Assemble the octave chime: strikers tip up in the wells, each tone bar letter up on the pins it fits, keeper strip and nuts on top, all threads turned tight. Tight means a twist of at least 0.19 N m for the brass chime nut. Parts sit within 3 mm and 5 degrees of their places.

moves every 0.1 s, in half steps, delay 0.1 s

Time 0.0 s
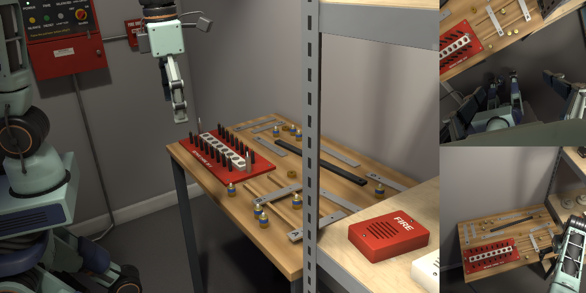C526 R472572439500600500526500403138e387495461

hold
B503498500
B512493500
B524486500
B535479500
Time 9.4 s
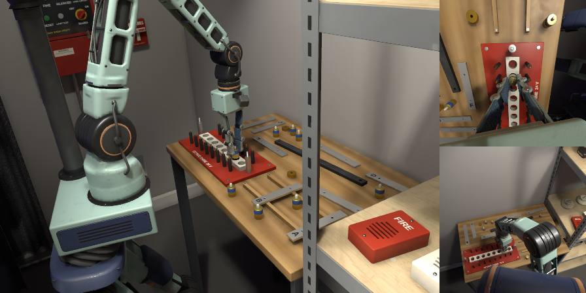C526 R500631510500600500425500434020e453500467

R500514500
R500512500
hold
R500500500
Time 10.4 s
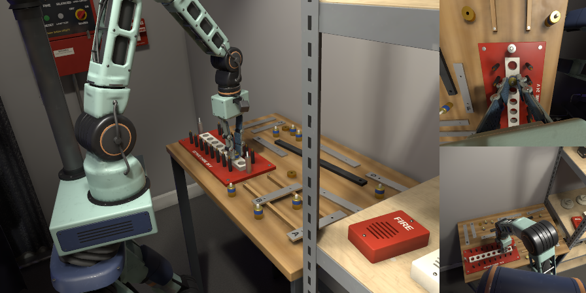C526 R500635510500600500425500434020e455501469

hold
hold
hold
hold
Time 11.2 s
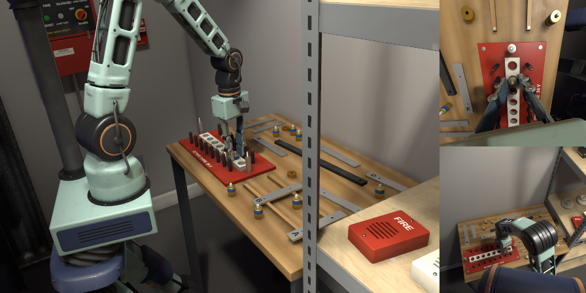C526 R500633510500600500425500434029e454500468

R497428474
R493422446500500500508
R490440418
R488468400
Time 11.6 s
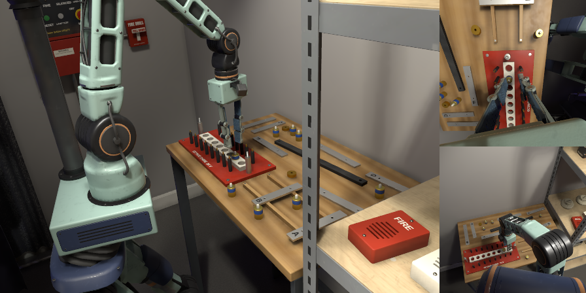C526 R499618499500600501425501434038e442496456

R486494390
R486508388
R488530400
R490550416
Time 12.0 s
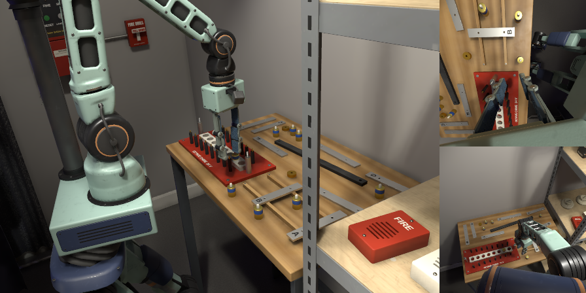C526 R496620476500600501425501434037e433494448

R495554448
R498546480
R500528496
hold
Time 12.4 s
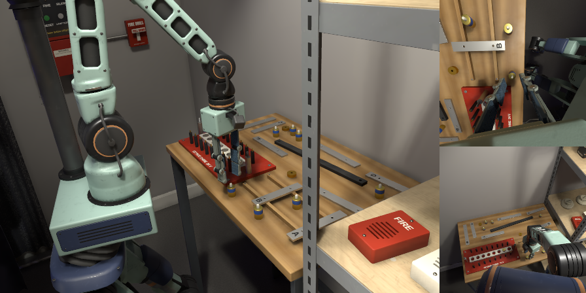C526 R495629469500600501425500434037e438495450

hold
hold
R500514502
R500526502
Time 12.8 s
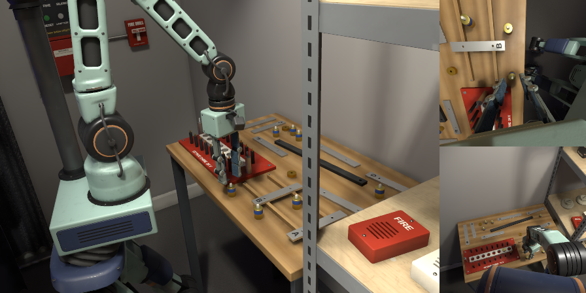C526 R495630469500600500425500434037e439495451

R502534502
R500532502500498500500
R500526500
R500518500500500500475
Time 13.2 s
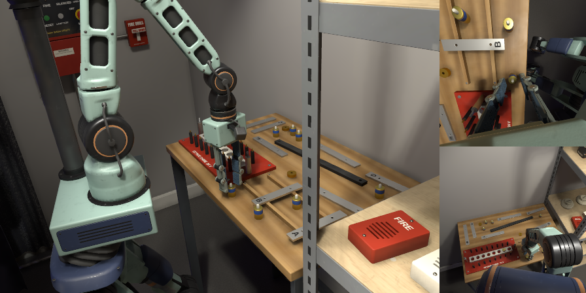C526 R495637469500600500425500434037e446496454

R500508500
hold
hold
hold
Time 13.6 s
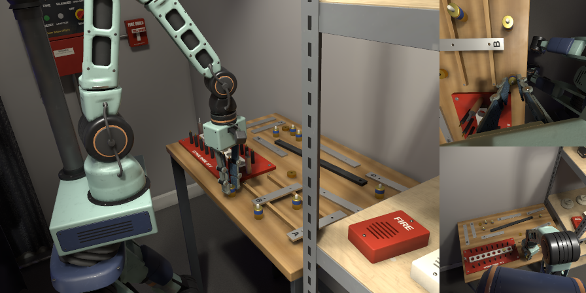C526 R495638469500600500425500434021e447496454

hold
R500496500
R500474500
R500448504
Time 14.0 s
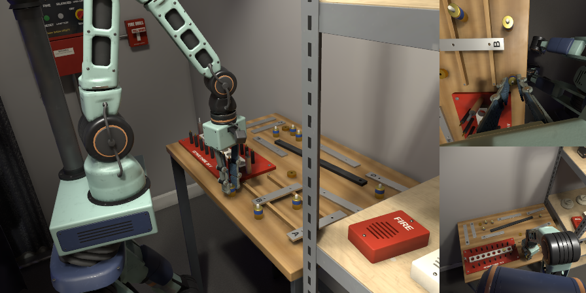C526 R495636470500600500425500434020e444496453

R498426520
R495416542
R492434574
R490462598
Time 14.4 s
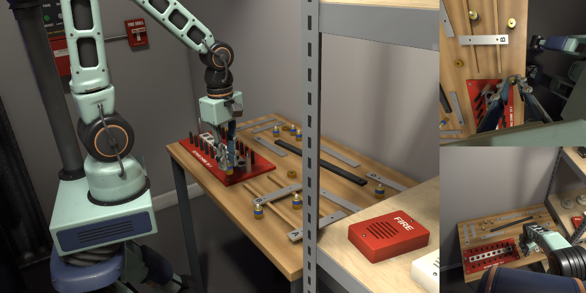C526 R494620478500600500425500434020e433494448

R488486612
R486496614
R486500616
R488502618
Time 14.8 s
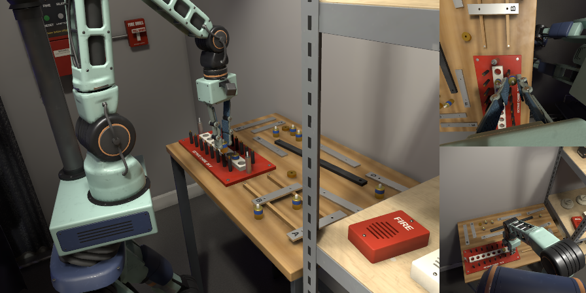C526 R491618503500600499425499434020e439495456

R488506614
R486510612
R488528606
R490546588e533526569
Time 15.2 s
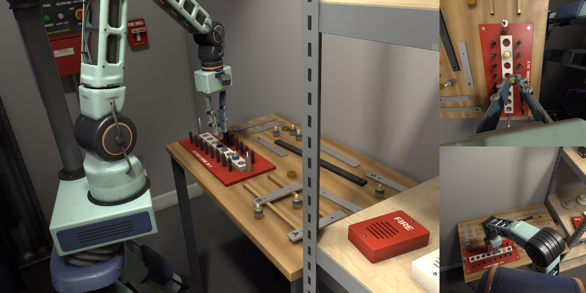C526 R488621527499600499425499434020e448499469

R495550554
R498544520
R500526502
hold
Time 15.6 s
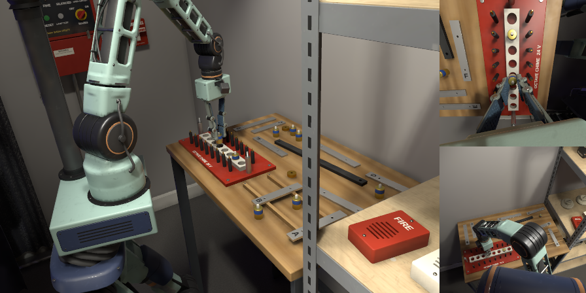C526 R487630534499600500425499434020e452503477

hold
hold
R500504500
R500508500
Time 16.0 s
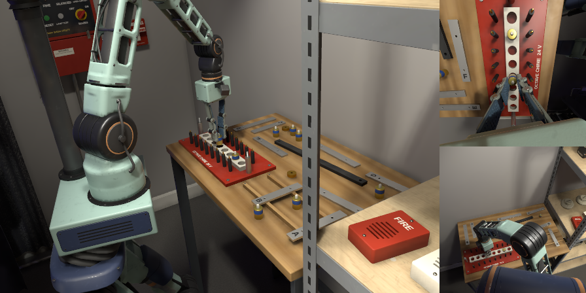C526 R487630534499600500425500434020e452503477

R500510500
R500508500
R500510500
R500514500
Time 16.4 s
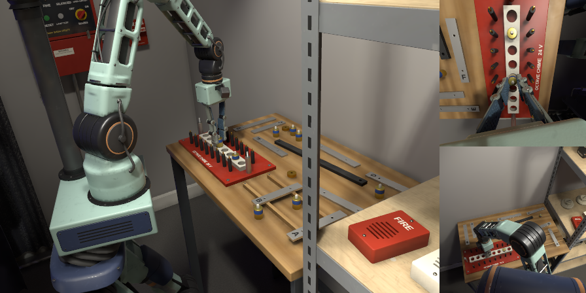C526 R487632534500600500425500434020e453503478

hold
R500504500
hold
hold
R500506500
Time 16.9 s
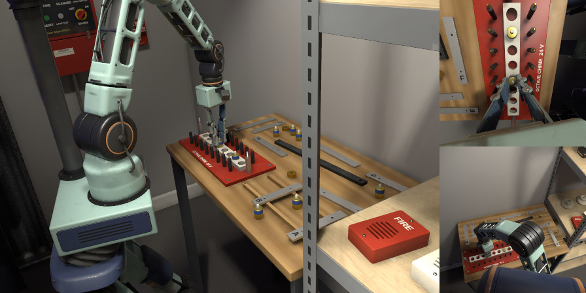C526 R487633534500600500425500434020e454504479

R500512500500502500510
R500510500500502500509
hold
hold
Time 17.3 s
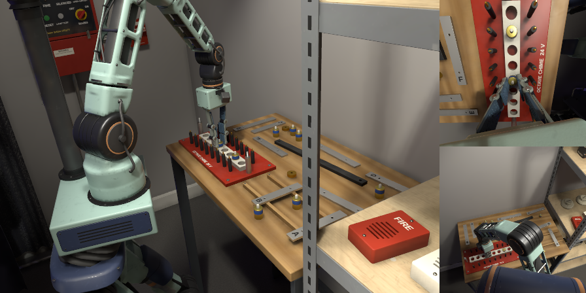C526 R487635534500600500425500434030e454504480

R500496500
R500478500
R504456502
R524440510
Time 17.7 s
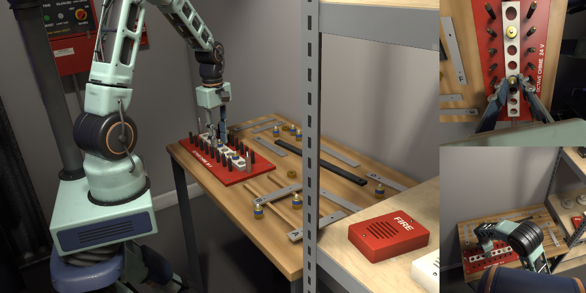C526 R487632534500600500425500434030e452503477

R552440523500500500508
R577462536
R591488542
R599500546
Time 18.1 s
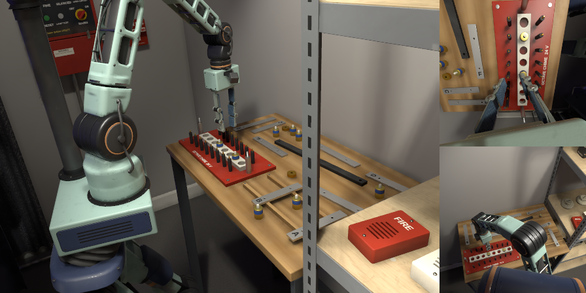C526 R500621540500600500425500434038e458506480

R601502546
R601502546
R597504546
R593512544
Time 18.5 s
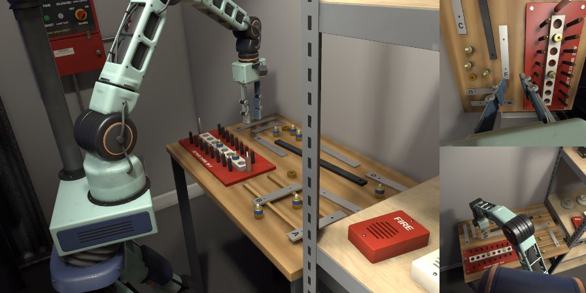C526 R521622550499600500425499434038e471518490

R581524538
R552532523
R522534510
R504522504
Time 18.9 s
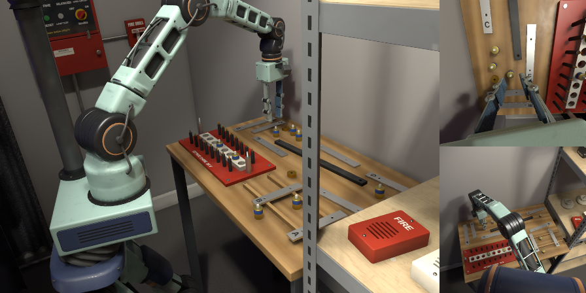C526 R536627557499600500425499434038e480529496

hold
R500500500
hold
R500502500
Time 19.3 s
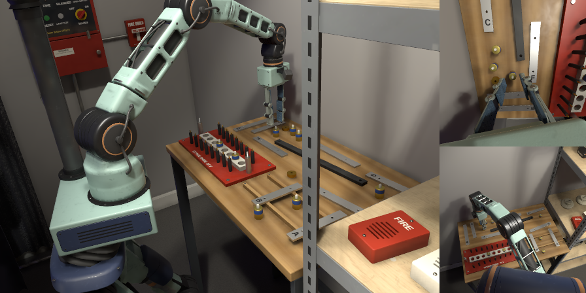C526 R536629557500600500425500434038e480529497

R500514500
R500526500500498500500
R500532500
R500530500
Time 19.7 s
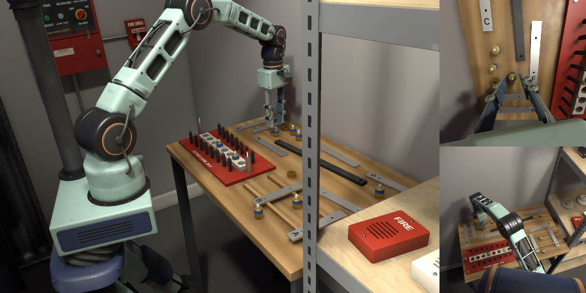C526 R536633557500600500425500434038e481530497

R500526500
R500518500
R500508500
hold
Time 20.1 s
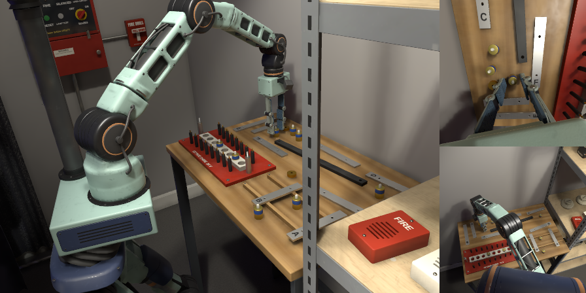C526 R536638557500600500425500434038e481532498

R500500500500500500475
hold
hold
hold
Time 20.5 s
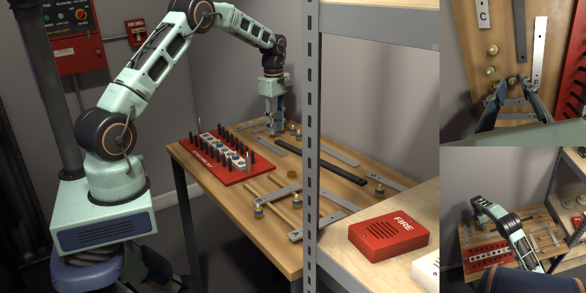C526 R536638557500600500425500434023e481532498

hold
hold
R500496500
R500476500
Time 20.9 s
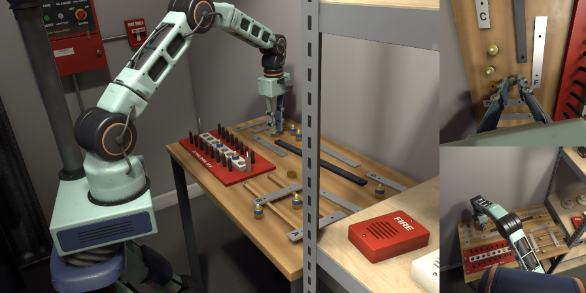C526 R536638557499600500425500434020e481532498

R496452500
R482426502
R462416501
R432430501
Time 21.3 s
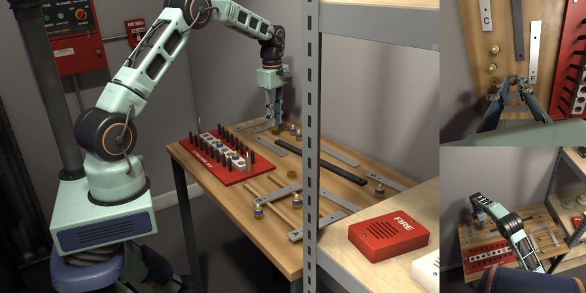C526 R534626557500600501425500434020e476525495

R406460502500500500500
R394482504
R392494502e450460481
R390498502e454464481
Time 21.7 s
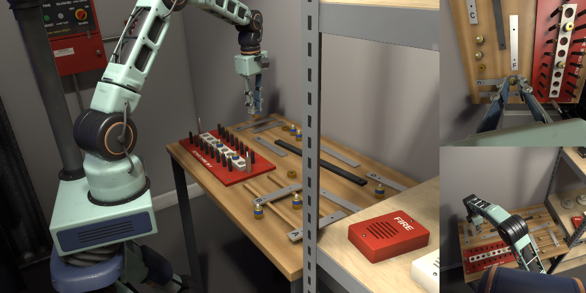C526 R513618557501600501425501434020e464513490

R388500502
R390504504
R396512504
R404528502
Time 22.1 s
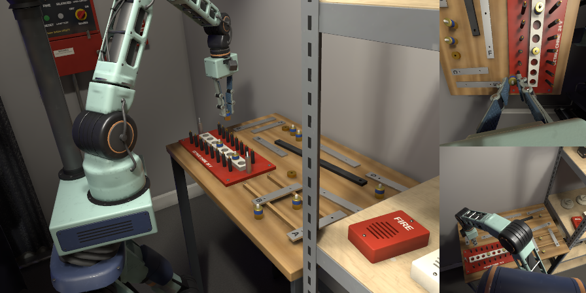C526 R489619558500600501425501434020e453507487

R418544500
R450548501
R482540502
R498524500
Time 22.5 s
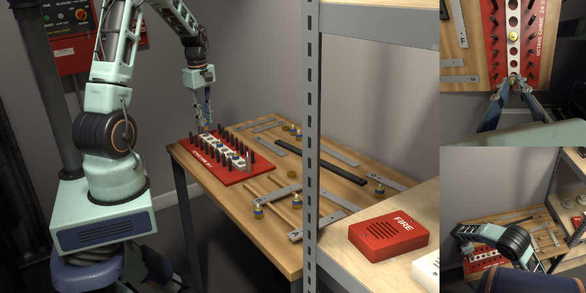C526 R475628558500600500425500434020e450508490

hold
hold
hold
hold
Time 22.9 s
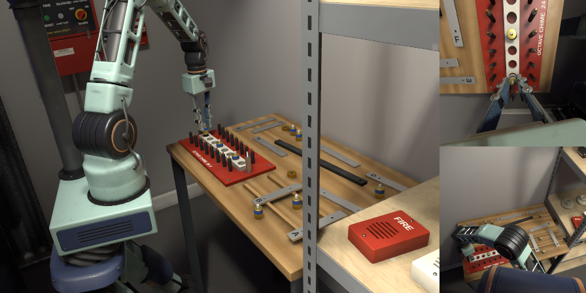C526 R475630558500600500425500434020e451508490

R500504500
R500508500
R500508500
R500508500
R500512500
